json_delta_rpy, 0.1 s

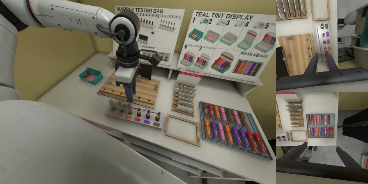R 419 -310 1132, 0 0 -100, 0 -100 0, 128. L 357 185 1004, 0 0 -100, -97 -23 0, 34. Base. Head 28 49. Camera 137 37 1335, 58 31 -76, 47 -88 0

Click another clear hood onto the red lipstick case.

{"left": {"position": {"x": 20.8, "y": -5.4, "z": -3.9}}}
